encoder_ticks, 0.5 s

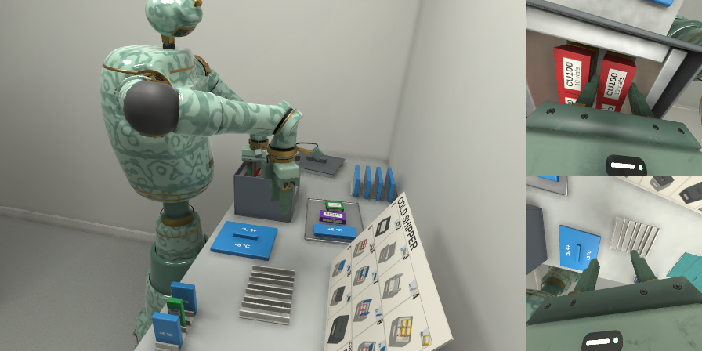R joints 117 66 -123 116 121 -91 53, 397 -331 1092, 0 0 -100, 36 -93 0, 56. L joints 50 16 -73 115 105 -139 41, 313 22 982, 1 0 -100, -99 15 -1, 51. Torso joints 440. Base. Camera 402 -1016 1498, -6 90 -44, 100 8 2
3380,2794,650,3367,3423,1016,2647,56,2620,2224,1219,3352,3246,468,2514,51,440,0,0,2048

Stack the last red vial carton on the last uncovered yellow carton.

3379,2794,650,3367,3422,1017,2646,56,2606,2228,1221,3352,3227,472,2503,49,441,0,0,2048
